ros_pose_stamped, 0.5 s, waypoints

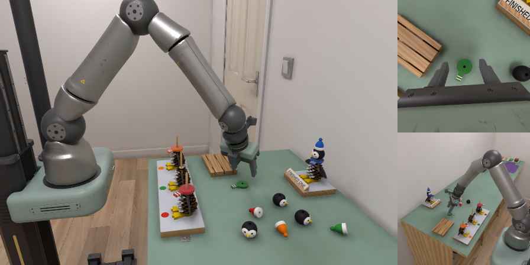R 582 -39 62, 32 30 -90, 69 -73 0, 62. Base. Camera 303 -783 485, 16 92 -35, 99 -17 0
pose: {position: {x: 0.5820, y: -0.0393, z: 0.0625}, orientation: {x: -0.905, y: -0.360, z: -0.209, w: 0.085}}
gripper: {position: 0.0617}
base: {forward: 0.0000, left: 0.0000, turn_left: 0.000}

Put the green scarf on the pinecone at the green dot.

pose: {position: {x: 0.5805, y: -0.0392, z: 0.0166}, orientation: {x: -0.906, y: -0.359, z: -0.209, w: 0.085}}
base: {forward: 0.0000, left: 0.0001, turn_left: 0.000}
